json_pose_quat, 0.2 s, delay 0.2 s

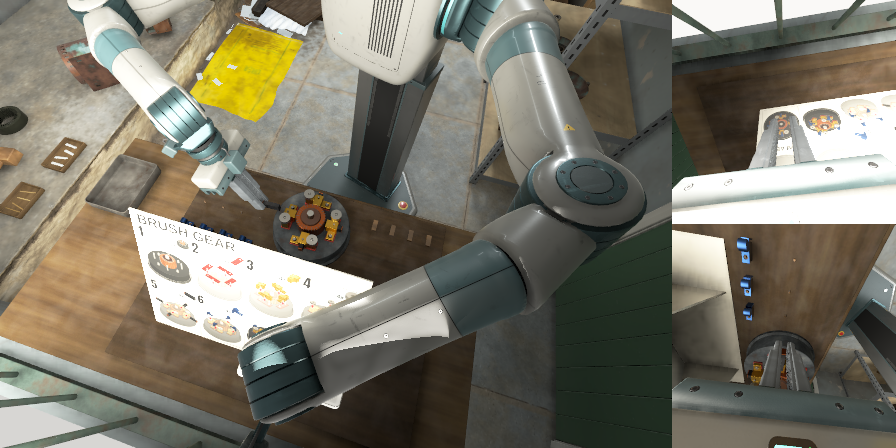R 528 -5 105, -13 36 -93, -95 -32 1, 9. L 750 300 165, 0 0 -100, 32 -95 0, 20. Base. Camera 729 333 746, -37 -23 -90, -59 81 3
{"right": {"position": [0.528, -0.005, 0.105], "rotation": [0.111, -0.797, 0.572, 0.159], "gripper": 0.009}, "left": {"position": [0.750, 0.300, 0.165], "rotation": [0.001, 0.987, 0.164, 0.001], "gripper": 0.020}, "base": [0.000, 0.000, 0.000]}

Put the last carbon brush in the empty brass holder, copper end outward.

{"right": {"position": [0.527, -0.005, 0.080], "rotation": [0.110, -0.797, 0.572, 0.160], "gripper": 0.000}, "left": {"position": [0.750, 0.299, 0.165]}}
